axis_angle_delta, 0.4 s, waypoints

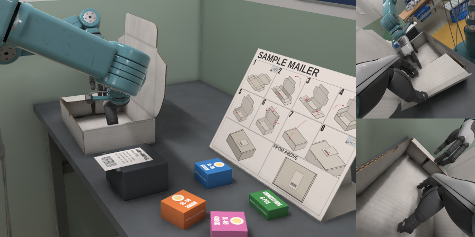R 481 14 12, 1 0 -100, 37 93 0, 74, tips 15 -13 121, 15 107 123, 6 43 75. L 524 179 96, -6 4 -100, 10 99 3, 55, tips 15 -12 125, 21 -82 125, 4 -82 126. Base. Camera -133 -1095 533, 57 74 -36, 79 -61 0

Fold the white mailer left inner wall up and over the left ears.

right position: 0.0 -0.1 -1.2; rotation: 0.95 -0.32 0.00 1.0; gripper: 5.9; thumb: -0.1 0.7 0.1; index: 0.0 0.4 -0.3; middle: 0.0 0.0 0.0
left position: 0.1 0.0 -0.1; rotation: 0.26 0.97 0.01 0.1; gripper: 5.5; thumb: 0.0 0.0 0.0; index: 0.0 0.0 0.0; middle: 0.1 -0.1 0.0
base: 0.0 0.0 0.0
